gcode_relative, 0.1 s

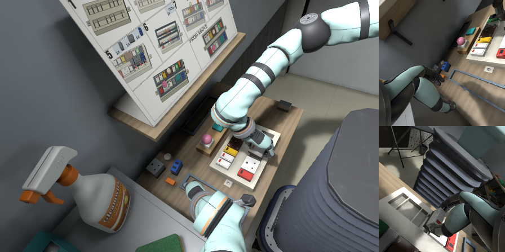R 343 58 96, 9 -16 -98, -100 -1 -9, 39, tips 12 13 104, 17 65 105, 3 65 105. L 404 294 121, 0 0 -100, -94 34 0, 50, tips 13 -8 104, 17 -71 106, 4 -71 105. Base. Camera 269 409 671, 43 -44 -79, -82 -56 -14

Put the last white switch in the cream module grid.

T1 G91 G1 X-0.1 Y-0.5 Z-1.6 A0.0 B0.0 C0.0 S24.5
T2 G91 G1 X0.0 Y0.0 Z0.0 A0.0 B0.0 C0.0 S49.9
